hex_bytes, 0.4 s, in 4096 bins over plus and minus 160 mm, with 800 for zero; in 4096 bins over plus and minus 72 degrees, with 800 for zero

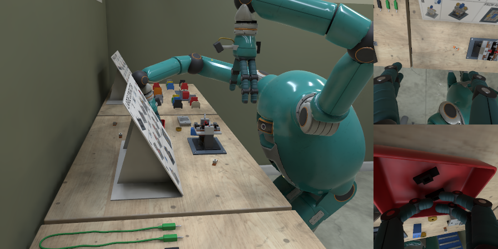R -107 428 1216, 31 92 23, -24 -15 96, 6, tips 0 -13 130, 12 14 131, -12 6 130. L 151 169 798, 0 100 0, -14 0 99, 126, tips 0 75 145, 12 -74 147, -12 -74 147. Base. Camera 443, 1 32 95, 100 -3 0

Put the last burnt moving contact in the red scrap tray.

7A58247158037FE807DC18007D980280082880380087780D800800800800800800000800800800800800800800800800800800800
